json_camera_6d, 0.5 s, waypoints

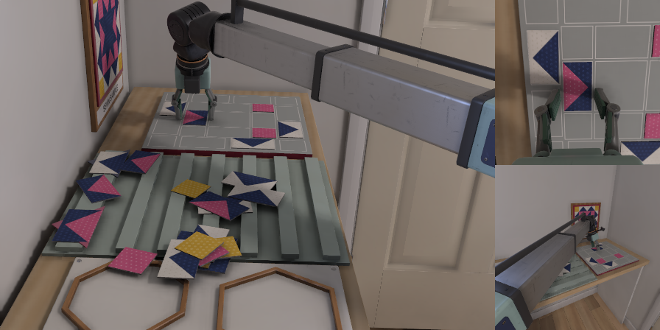R -117 -116 1320, -3 71 71, 100 1 3, 59. Base. Camera 510, 4 -90 -44
{"arm": {"position": [-0.117, -0.116, 1.320], "rotation": [-0.012, -0.706, 0.708, 1.000, 0.010, 0.027], "gripper": 0.059}, "base": [0.000, 0.000, 0.000]}

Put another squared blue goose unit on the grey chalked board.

{"arm": {"position": [-0.109, -0.123, 1.299], "rotation": [0.073, -0.703, 0.708, 0.997, 0.050, -0.054], "gripper": 0.058}, "base": [0.000, 0.000, 0.000]}
